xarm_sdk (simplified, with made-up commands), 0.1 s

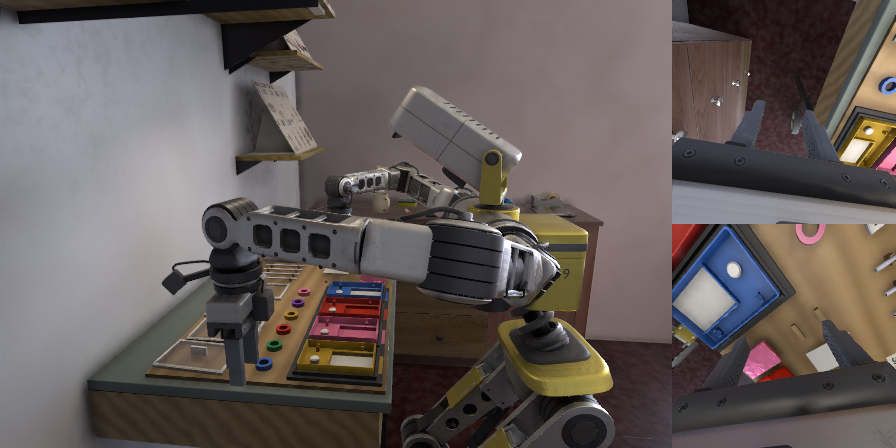R 378 -258 87, -1 3 -100, 87 -49 -3, 88. L 473 369 138, -1 0 -100, -7 -100 0, 46. Base. Camera 296 911 479, 8 -97 -24, -100 -8 -2
right.set_servo_cartesian([378.0, -257.6, 86.9, -178.5, -1.0, 60.7])
right.set_gripper_position(681)
left.set_servo_cartesian([473.4, 368.9, 138.1, 179.9, 0.4, -4.2])
left.set_gripper_position(355)
base.move(0.0, 0.0, 0.0)

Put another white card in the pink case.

right.set_servo_cartesian([385.9, -306.6, 81.9, -179.1, -0.6, 70.2])
left.set_servo_cartesian([473.5, 368.6, 137.7, 179.9, 0.4, -4.2])
